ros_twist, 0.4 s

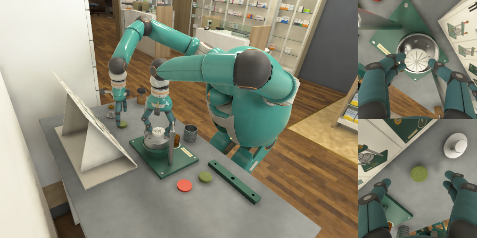R 540 -208 61, 0 0 -100, -44 -90 -1, 112, tips 0 -66 146, 12 64 147, -12 64 147. L 472 44 122, 0 0 -100, 81 -58 0, 45, tips 0 31 146, 12 -31 146, -12 -31 146. Base. Camera 787 655 590, -47 -71 -52, -86 51 8

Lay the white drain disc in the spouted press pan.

right_twist: {linear: {x: -0.003, y: -0.001, z: -0.019}, angular: {x: -0.01, y: 0.01, z: -0.01}}
right_gripper: {position: 0.111}
right_thumb: {thumb_x: 0.000, thumb_y: 0.007, thumb_z: 0.000}
right_index: {index_x: 0.000, index_y: -0.002, index_z: 0.000}
right_middle: {middle_x: 0.000, middle_y: -0.004, middle_z: 0.000}
left_twist: {linear: {x: 0.001, y: 0.000, z: -0.015}, angular: {x: 0.00, y: 0.00, z: 0.00}}
left_gripper: {position: 0.030}
left_thumb: {thumb_x: 0.000, thumb_y: 0.000, thumb_z: 0.000}
left_index: {index_x: 0.000, index_y: 0.000, index_z: 0.000}
left_middle: {middle_x: 0.000, middle_y: 0.000, middle_z: 0.000}
cmd_vel: {linear: {x: 0.000, y: 0.000}, angular: {z: 0.000}}
